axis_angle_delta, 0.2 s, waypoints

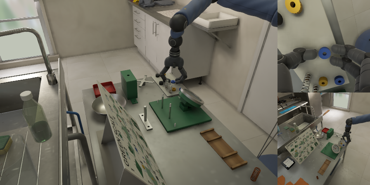R 630 -538 10, -1 0 -100, -90 43 1, 28, tips 0 -26 158, 15 25 160, -15 25 159. Base. Camera 1149 414 650, -25 -79 -55, -95 32 -3

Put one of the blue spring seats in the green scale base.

position: 0.0 0.0 -0.1; rotation: 0.53 0.74 0.41 0.1; gripper: 2.1; thumb: 0.0 0.3 0.0; index: 0.0 -0.4 0.0; middle: 0.0 -0.4 0.1
base: 0.0 0.0 0.0
